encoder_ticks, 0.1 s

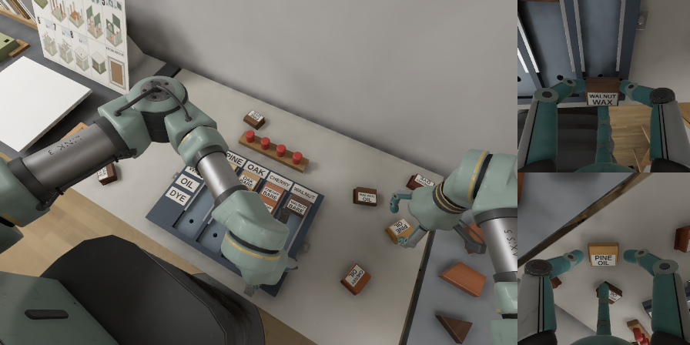R joints 80 40 -83 71 -132 107 52, 593 -318 57, 0 0 -100, -57 82 0, 67, tips 0 -42 146, 36 20 146, -36 21 146. L joints 82 -1 -94 113 -134 105 28, 319 -105 58, 0 -7 -100, 59 -80 6, 46, tips 0 33 147, 31 -19 147, -20 -12 144. Torso joints 390. Base. Camera 253 -149 655, 37 28 -88, 58 -81 -2
2964,2508,1104,2858,551,3270,2634,67,0,-42,146,36,20,146,-36,21,146,2979,2034,982,3333,524,3238,2366,46,0,33,147,31,-19,147,-20,-12,144,390,0,0,2048

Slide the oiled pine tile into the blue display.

2952,2504,1106,2855,550,3259,2637,67,0,-42,146,36,20,146,-36,20,147,2972,2037,980,3330,522,3234,2366,31,0,21,143,18,-4,141,-17,-10,143,390,0,0,2048
